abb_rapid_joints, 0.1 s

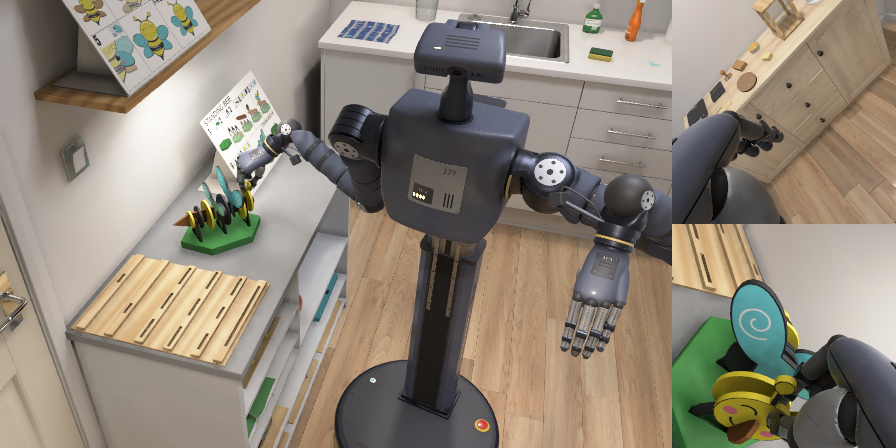R joints -29 0 107 108 65 -81 -60, -35 -628 143, 2 -26 -96, 82 -55 17, 0, tips 15 39 124, 16 56 125, 7 45 63, -10 42 56, -22 42 51. L joints 56 79 -17 125 83 -98 38, 422 358 457, 0 0 -100, -100 0 0, 96, tips 15 12 123, 21 -106 124, 4 -106 125, -13 -107 122, -28 -104 102. Torso joints 790. Base. Camera 1286 347 1223, -71 -36 -60, -46 89 2
T_ROB_R: MoveAbsJ [-28.8,0.2,107.2,108.4,65.1,-80.6,-60.0], vmax, fine, tool0;
T_ROB_R: g_MoveTo 0.0;
T_ROB_R: Set_thumb [15.4,39.5,123.8];
T_ROB_R: Set_index [16.4,55.8,125.1];
T_ROB_R: Set_middle [6.9,44.7,62.8];
T_ROB_R: Set_ring [-10.0,42.2,56.1];
T_ROB_R: Set_little [-22.0,42.1,50.6];
T_ROB_L: MoveAbsJ [56.2,78.6,-17.1,125.1,82.5,-98.2,38.2], vmax, fine, tool0;
T_ROB_L: g_MoveTo 96.0;
T_ROB_L: Set_thumb [15.1,12.0,123.1];
T_ROB_L: Set_index [21.1,-105.7,124.2];
T_ROB_L: Set_middle [4.0,-106.2,125.3];
T_ROB_L: Set_ring [-12.5,-106.9,121.5];
T_ROB_L: Set_little [-28.1,-104.4,102.2];
Set_torso [789.7];
Set_base [0.0,0.0,0.0];

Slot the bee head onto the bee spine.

T_ROB_R: MoveAbsJ [-28.1,-0.5,106.5,107.1,64.7,-79.1,-61.9], vmax, fine, tool0;
T_ROB_R: Set_thumb [17.0,50.5,119.8];
T_ROB_R: Set_index [18.0,45.2,120.9];
T_ROB_R: Set_middle [6.9,44.7,62.7];
T_ROB_R: Set_ring [-10.5,41.6,56.8];
T_ROB_R: Set_little [-21.6,42.1,50.4];
T_ROB_L: MoveAbsJ [56.2,78.7,-17.1,125.1,82.6,-98.1,38.2], vmax, fine, tool0;
Set_base [0.0,-0.1,0.0];
